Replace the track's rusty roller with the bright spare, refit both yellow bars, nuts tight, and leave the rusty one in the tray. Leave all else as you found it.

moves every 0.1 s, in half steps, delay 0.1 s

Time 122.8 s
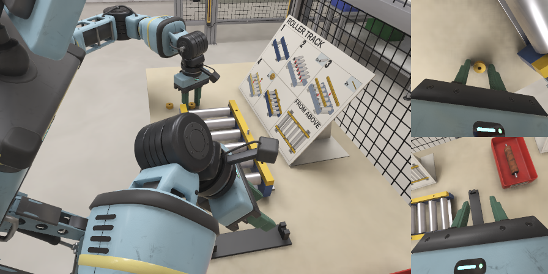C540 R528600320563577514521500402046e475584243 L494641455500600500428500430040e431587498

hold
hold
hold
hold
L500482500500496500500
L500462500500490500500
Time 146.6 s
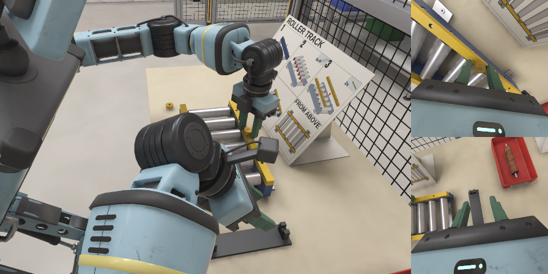C540 R528600320563577514521500402046e475584243 L536624403500600500567500425034e476579450

hold
hold
hold
L498500501500524500500
L498500501500568500500
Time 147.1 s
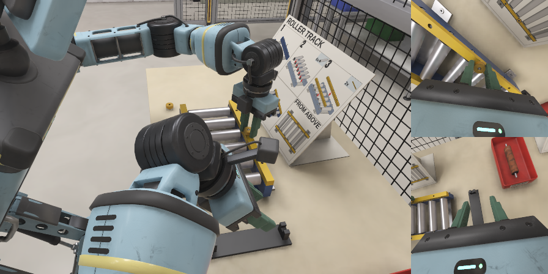C540 R528600320563577514521500402046e475584243 L536624403500600500566500425025e476579450

L498500501500598500500
L499500503498610501500e499492503
L499500503498612501500
L499500503498612501500
L499502503498612501500
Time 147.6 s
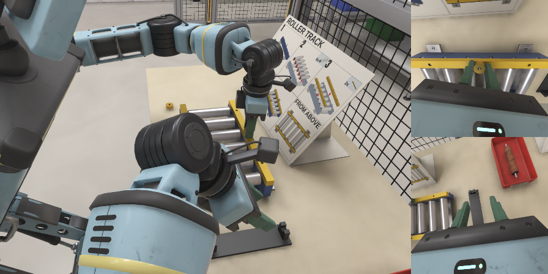C540 R528600320563577514521500402046e475584243 L536624402500600500490500401025e476578449

L499502503498612501500
L499502503498610501500
L499502503498612501500
L499502503499612503500
L499502503499612503500
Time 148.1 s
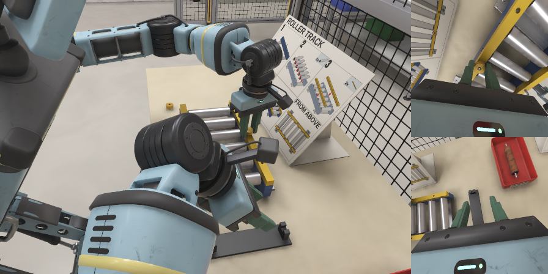C540 R528600320563577514521500402046e475584243 L536624402501600500410501457025e476579450

L499500503499612503500
L499500503499610503500
L499500503499610503500
L501500502499612503500
L501500502500606500500
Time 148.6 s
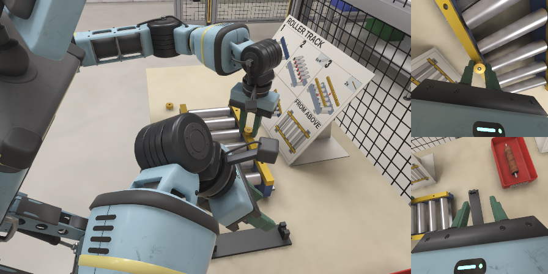C540 R528600320563577514521500402046e475584243 L536624402501600500416501554025e476579450

L501500502500596500500
L501500502500584500500
L501500502498574501500
L501500502498566501500
L499500503500556500500
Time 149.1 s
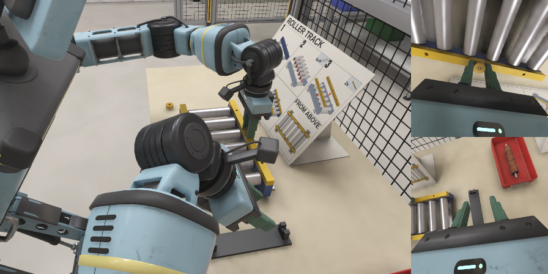C540 R528600320563577514521500402046e475584243 L536624402500600500484500599025e476580450

L499500503500540500500
L499500503500520500500
hold
hold
L499500503502502499521
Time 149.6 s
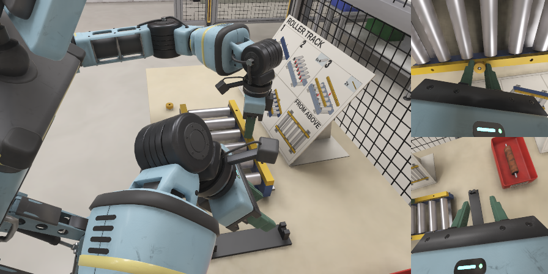C540 R528600320563577514521500402046e475584243 L536624402500600499512501599024e476580450

hold
hold
hold
hold
hold
L498486501
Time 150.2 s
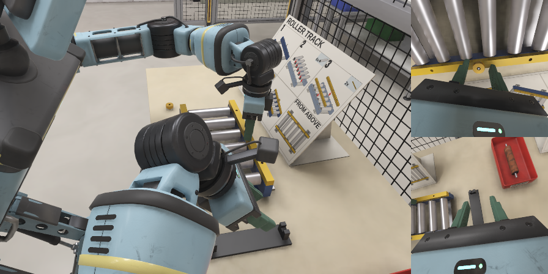C540 R528600320563577514521500402046e475584243 L536624403500600500513500599045e476580450

L495472504500498500500e499480503
L480466517500492500500e489476525
L464468532501484502500
L445480551501476502500
L430490562500468500500
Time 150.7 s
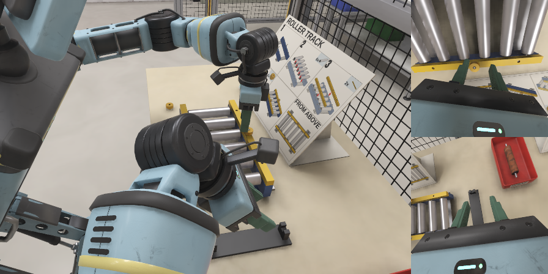C540 R528600320563577514521500402046e475584243 L531618406500600500507500600045e474576455

L420498572500466500500
L418500572500464500503
L416500573501464502500
L416500573501464502500
L416500573499464503500
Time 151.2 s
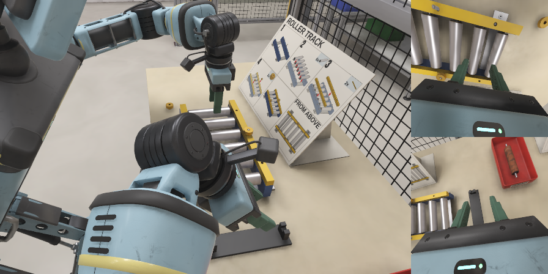C540 R528600320563577514521500402046e475584243 L511616424501600500476500597048e459577478

L418500572499464503500
L418500572501464502500
L418502572501464502500e406498555
L423508569501464502500
L431516560500464500500
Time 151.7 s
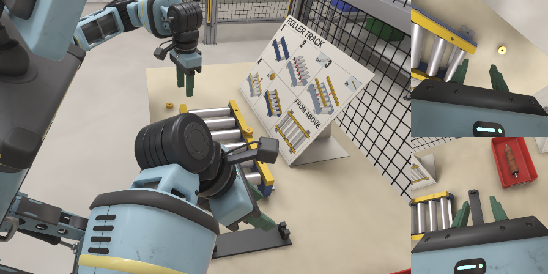C540 R528600320563577514521500402046e475584243 L488616443500600500446500584048e436578496

L449538544500466500500
L467558529500468500500
L483564514501472502500
L495556504501478502500
L500534500
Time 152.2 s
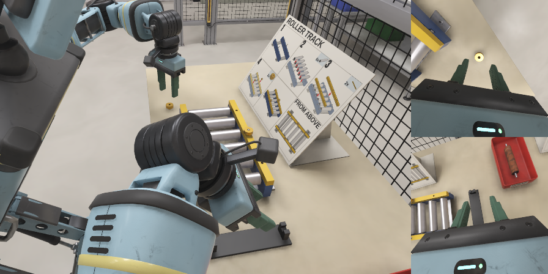C540 R528600320563577514521500402046e475584243 L476627453500600500423500564048e418582502

hold
hold
hold
L502512499500500500497
L502524499500500500492
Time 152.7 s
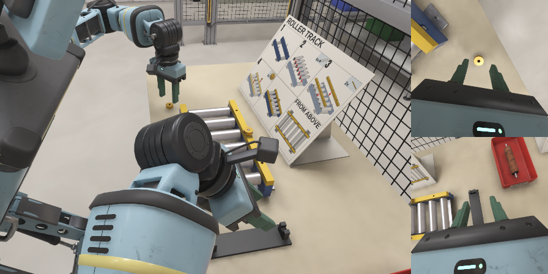C540 R528600320563577514521500402046e475584243 L476632453500600500420500560048e418584502

L501530497
L499530498
L500524500
L500516500
L500508500
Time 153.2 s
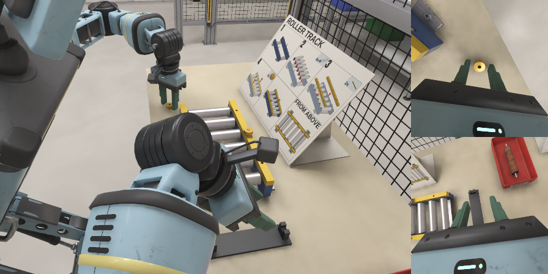C540 R528600320563577514521500402046e475584243 L476639453500600500420500560040e418585502

hold
hold
L500500500500500500475
hold
hold
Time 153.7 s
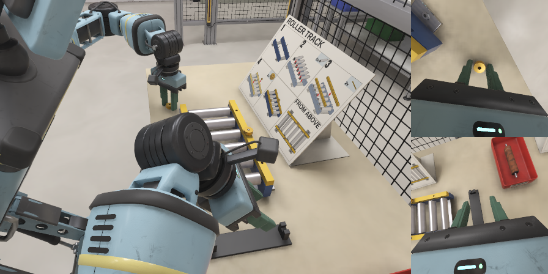C540 R528600320563577514521500402046e475584243 L476640453500600500420500560026e418586502

hold
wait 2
L500482500500494500500
L500458500500488500500
L500432500500480500500
L502416499500474500500e506472500
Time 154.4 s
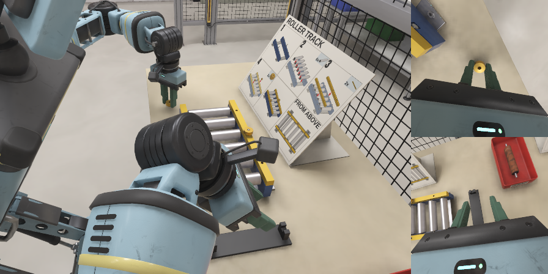C540 R528600320563577514521500402046e475584243 L476636453500600500417500556025e418585502

L506412487502468499500
L510424472503466501500
L518448446501466502500
L526472424500464500500
L533488407500464500500
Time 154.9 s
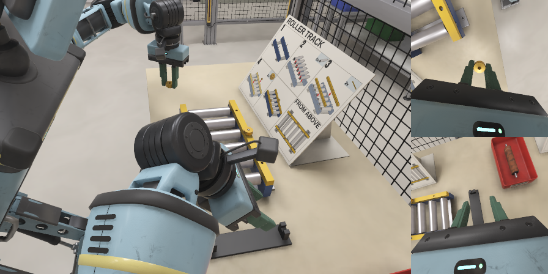C540 R528600320563577514521500402046e475584243 L478616447500600500405500530025e427578500

L535498399500464500500
L534502397500464500500e592484439
L535500394499464498500e586476435
L536498396499464498500
L535502399499464498500
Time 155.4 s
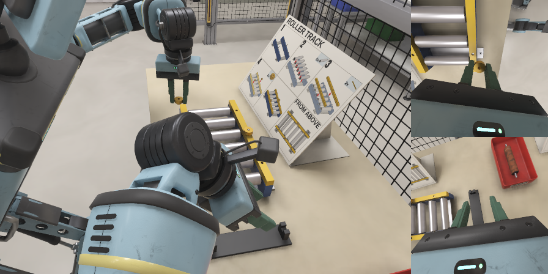C540 R528600320563577514521500402046e475584243 L488614420500600500400500497025e451574485

L532506404499464498500
L529510413500466500500
L523516434500472500500
L516518457499480498500
L507512481499490498500
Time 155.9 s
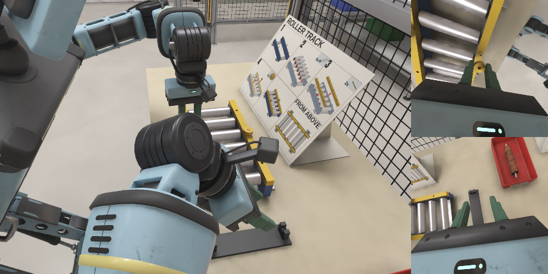C540 R528600320563577514521500402046e475584243 L497616396499600500406499467025e468572466

L501504496500496500500
hold
hold
L500508500
L502514499
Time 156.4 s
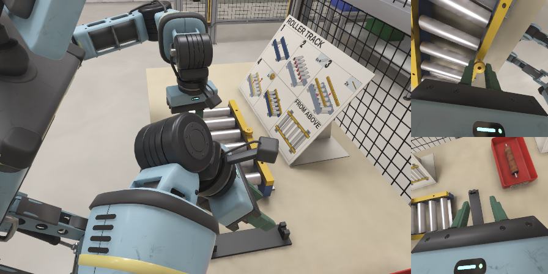C540 R528600320563577514521500402046e475584243 L497618394500600500408500462025e469573464

L502518499
L500518500
L500516500
L500510500
L501506502
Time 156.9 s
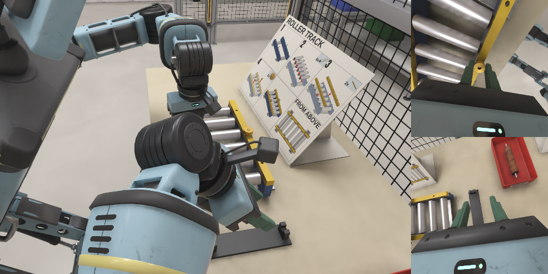C540 R528600320563577514521500402046e475584243 L498622394500600500407500462025e469575464

hold
hold
L501506502500542500500e499500503
L501506502500584500500
L501506502500600500500
L501506502498602501500
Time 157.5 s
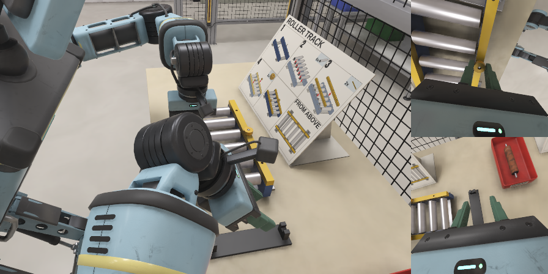C540 R528600320563577514521500402046e475584243 L498622394500600500400500491025e469575464

L501506502498602501500e500504500
L501506502498604501500
L501506502500604500500
L501506502500604500500
L503506501499602503500
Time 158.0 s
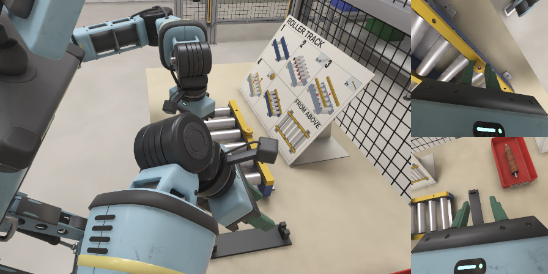C540 R528600320563577514521500402046e475584243 L497622394500600500434500575025e469577464

L502506499499602503500
L502506499498602501500e501504497
L502506499500604500500
L502504499498604501500
L502504499498602501500
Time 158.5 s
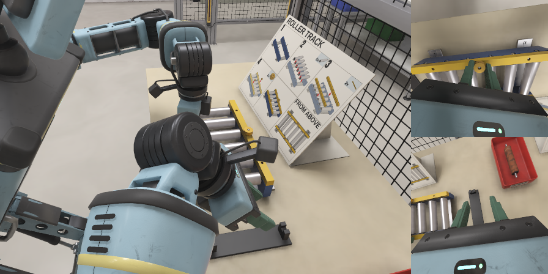C540 R528600320563577514521500402046e475584243 L497623394500600500521500598025e470579463

L502504499498602501500e500502500
L502504499498596501500
L502504499498562501500
hold
hold
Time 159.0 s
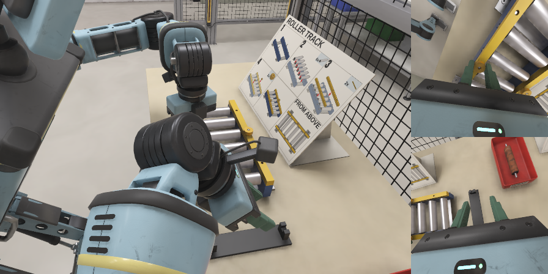C540 R528600320563577514521500402046e475584243 L498623394500600500586500552025e470580463

hold
L502504499500502500510
L502504499500502500509
hold
L500502500498500501500
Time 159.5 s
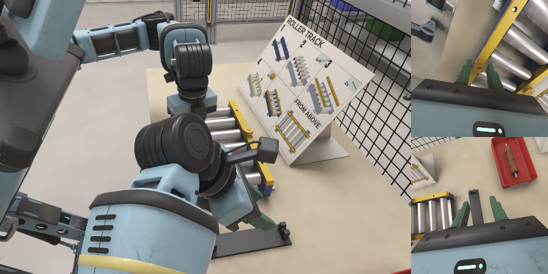C540 R528600320563577514521500402046e475584243 L498623394500600501587500549034e470580463

L498500501500474500500
L498498501500430500500
L500498500500400500500
L500500500502390499500
L500500500502388499500e500490500
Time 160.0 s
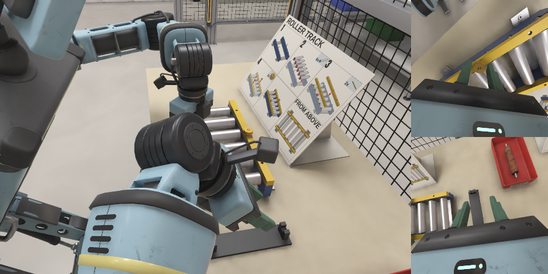C540 R528600320563577514521500402046e475584243 L498623394500600500549500587034e470580464

L500500500502388499500
L500500500500388500500
L500498500500388500500
L500500500502388499500e498486501
L500500500502388499500
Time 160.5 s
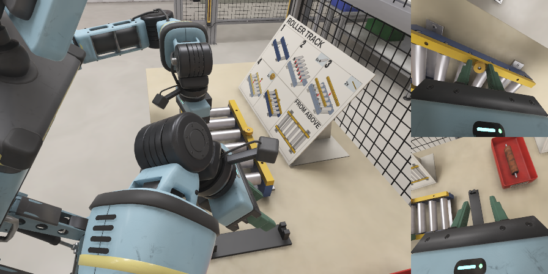C540 R528600320563577514521500402046e475584243 L498623394500600500450500587034e470579464

L500500500501388497500
L500500500502388499500
L500498500500388500500
L500500500500388500500e497486503
L500500500502388499500
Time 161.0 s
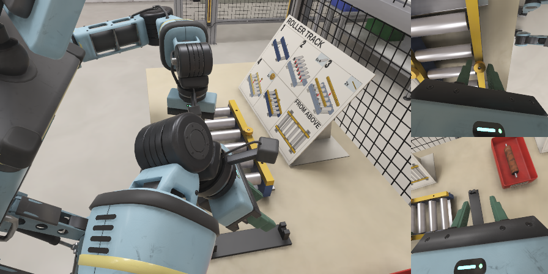C540 R528600320563577514521500402046e475584243 L498623394500600500400500501034e469576464

L500498500502388499500
L500500500501388497500
L500500500501388497500
L500500500502390499500
L500500500502388499500
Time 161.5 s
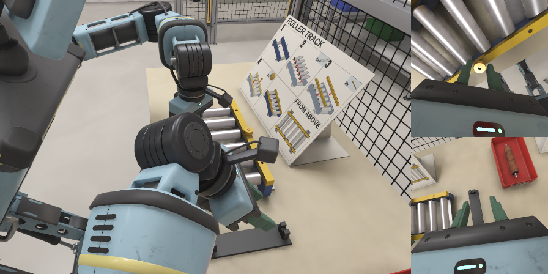C540 R528600320563577514521500402046e475584243 L498623394500600500448500414034e469574464

L500500500502388499500e498486501
L500500500500388500500
L500500500500388500500
L500502500502388499500
L500500500502388499500e497484499
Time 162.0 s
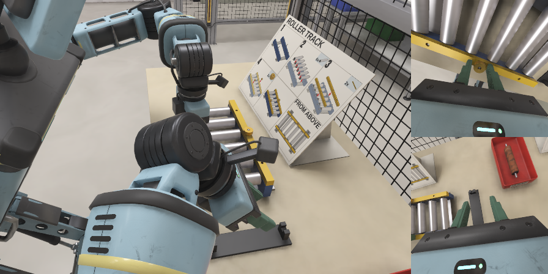C540 R528600320563577514521500402046e475584243 L498623394500600500547500412034e469571464

L500500500502388499500
L500500500502388499500
L500500500502388499500
L500500500502412499500
L500500500500456500500
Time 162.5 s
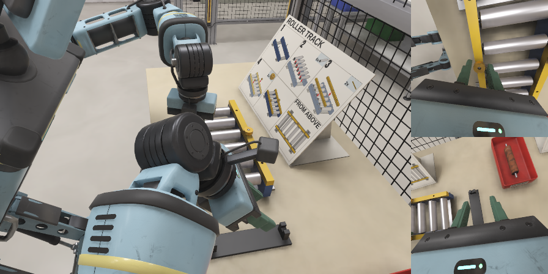C540 R528600320563577514521500402046e475584243 L498623394500600500600500494034e468568464

hold
hold
L500500500500502500481
hold
hold
hold
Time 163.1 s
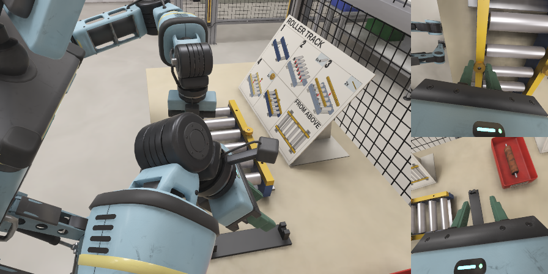C540 R528600320563577514521500402046e475584243 L498623394500600500600500505025e468568464

L500500500500524500500
L500500500500568500500e500500500
L500500500498600501500
L500500500498612501500
L500500500498612501500
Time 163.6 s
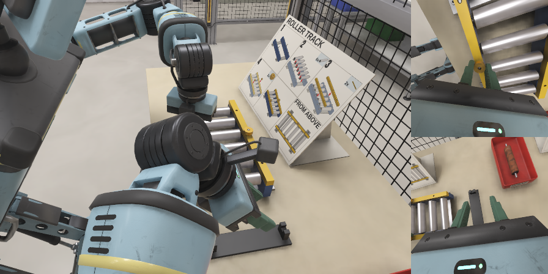C540 R528600320563577514521500402046e475584243 L498623394500600500593500463025e468568464

L500500500498612501500e501510502
L500500500498612501500
L500500500499612503500
L500500500499614503500
L500500500498614501500e501508502
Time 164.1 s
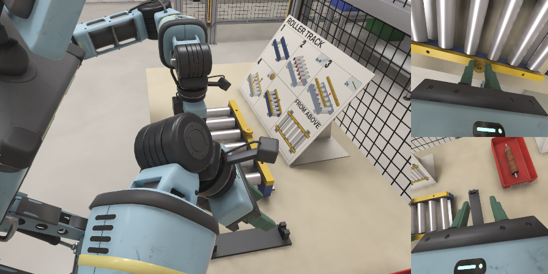C540 R528600320563577514521500402046e475584243 L498623394500600500515500401025e469572464

L500502500498612501500
L500502500498612501500
L500502500497612503500e499510504
L500502500497612503500
L500502500499612503500
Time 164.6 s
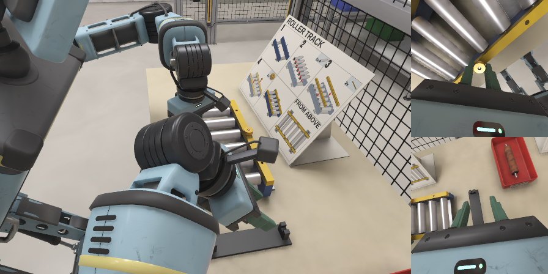C540 R528600320563577514521500402046e475585243 L498623394500600501422501438025e469574464

L500500500498614501500e500506500
L500500500499612503500
L500500500499612503500
L500500500499612503500
L500500500499612503500e500504500
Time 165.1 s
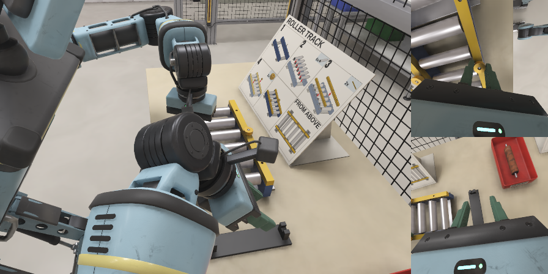C540 R528600320563577514521500402046e475584243 L498623394501600500407501536025e469577464

L500500500499612503500
L500500500499614503500
L500500500499612503500
L500500500500612500500e501502497
L500500500500612500500
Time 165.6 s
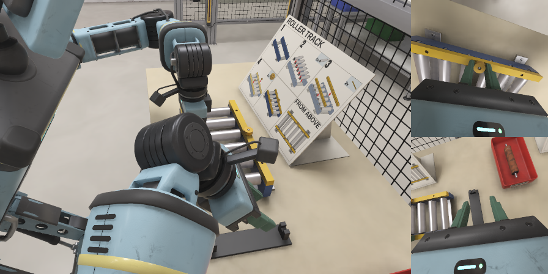C540 R528600320563577514521500402046e475584243 L497623394500600500483500599025e470579464

L500500500498612501500
L500500500498614501500
L500500500498614501500
L500500500499588503500e501500497
L500500500499542503500
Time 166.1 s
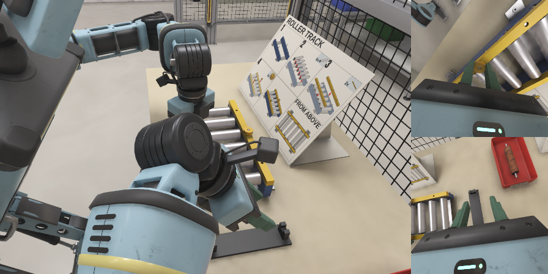C540 R528600320563577514521500402046e475584243 L498623394501600500577499564025e470581464

hold
L500500500498502501500
hold
hold
L500500500500500500510
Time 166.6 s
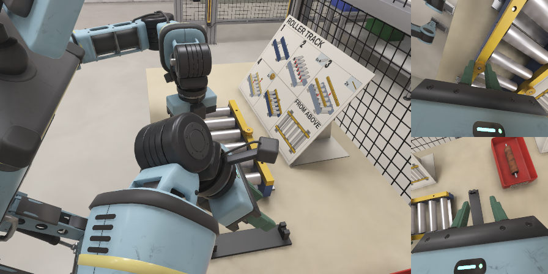C540 R528600320563577514521500402046e475584243 L498623394500600500588500548025e470580464

L500500500500500500509
hold
hold
L500500500500474500500
L500500500500430500500
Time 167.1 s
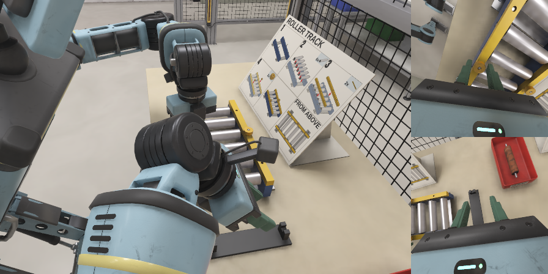C540 R528600320563577514521500402046e475584243 L498623394500600500588500548034e470580464

L500500500500398500500
L500500500500390500500
L500500500502388499500e500488500
L500500500502388499500
L500498500500388500500
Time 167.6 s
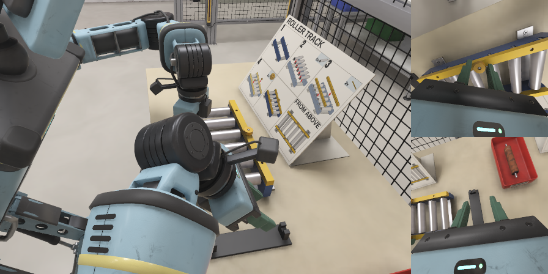C540 R528600320563577514521500402046e475584243 L498623394500600500522500598034e470579464

L500498500500388500500
L500500500500386500500
L500500500502388499500e498486501
L500500500502388499500
L500500500502388499500
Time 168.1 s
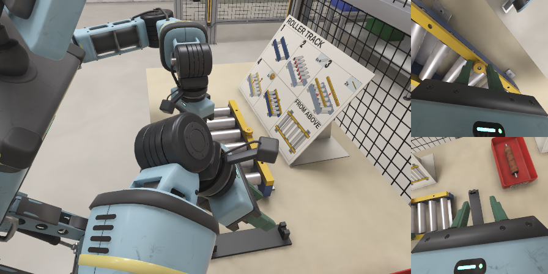C540 R528600320563577514521500402046e475584243 L498623394500600500427500568034e470577464

L500502500500388500500
L502500499501388497500
L500500500502388499500e498486501
L500500500502388499500
L500498500502386499500
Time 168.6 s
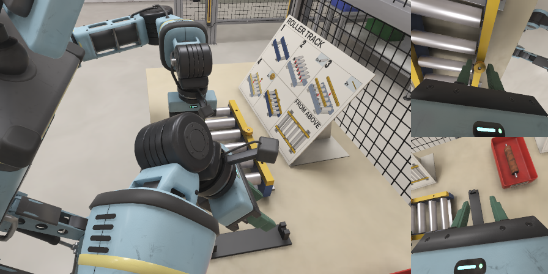C540 R528600320563577514521500402046e475584243 L498623394500600500404500471034e469575464

L500500500502386499500
L500500500501388497500
L500500500501388497500e498486501
L500500500500388500500
L500500500500386500500
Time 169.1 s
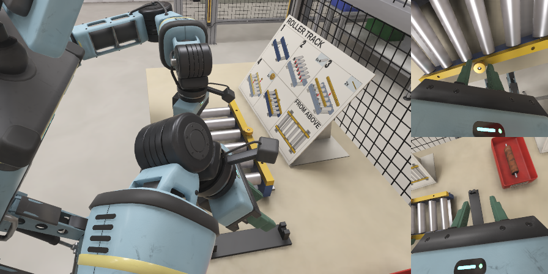C540 R528600320563577514521500402046e475584243 L498623394500600500477500403034e469573464

L500500500502386499500
L500500500502388499500
L500500500502388499500e496484501
L501500502502388499500
L500500500502388499500
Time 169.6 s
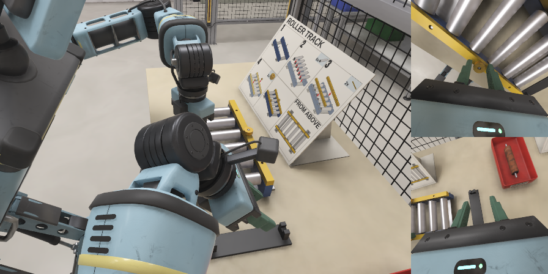C540 R528600320563577514521500402046e475584243 L498623394500600500572500431034e468570464

L500500500502388499500
L500500500502412499500
L500500500500456500500
hold
hold
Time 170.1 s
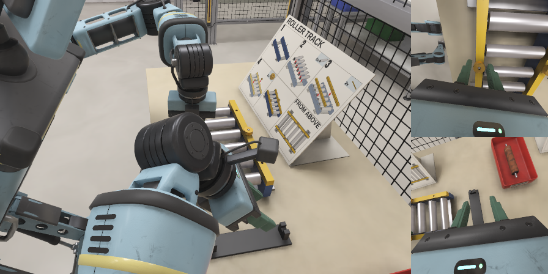C540 R528600320563577514521500402046e475584243 L498623394500600500600500505034e468568464

L500500500500500500481
hold
hold
L500500500
L500500500500526500500
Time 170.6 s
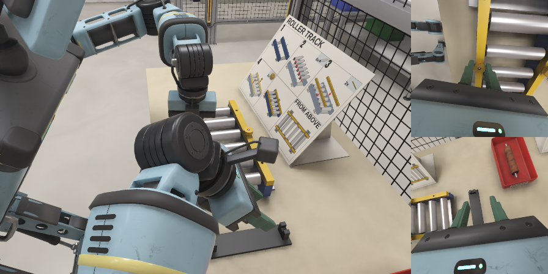C540 R528600320563577514521500402046e475584243 L498623394500600500600500506025e468568464

L500500500500570500500e500500500
L500500500498600501500
L500500500498612501500
L500500500498614501500
L500500500498612501500e501508502
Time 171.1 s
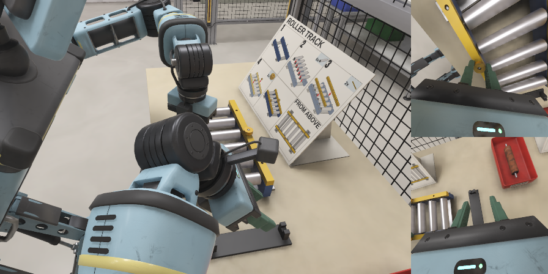C540 R528600320563577514521500402046e475584243 L498623394500600500583500445025e468570464

L500500500498612501500
L500500500498612501500
L500500500499612503500
L500500500499612503500e501508502
L500500500498612501500
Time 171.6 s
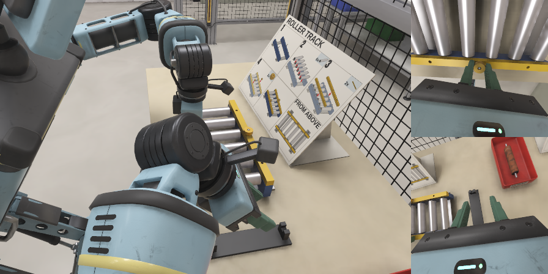C540 R528600320563577514521500402046e475584243 L498623394500600501495501400025e469573464

L500500500496614501500
L500502500497614503500
L500502500499612503500e499508504
L501502502498612501500
L501502502499612503500
